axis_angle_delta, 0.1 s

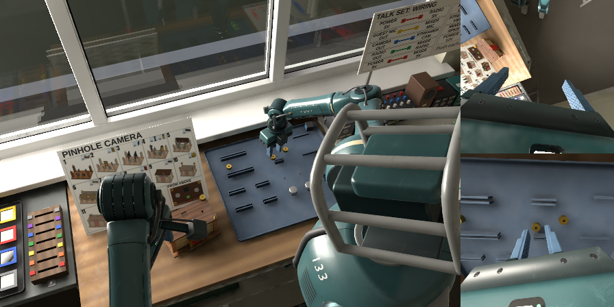R 315 -586 46, 1 0 -100, -64 -77 -1, 31. L 390 146 567, 0 0 -100, 0 100 0, 110. Base. Camera 171 393 1226, 19 -60 -77, -96 -28 -2

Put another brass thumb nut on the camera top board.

right position: 0.1 0.3 -1.4
left position: 0.0 0.0 0.0
base: 0.0 0.0 0.0
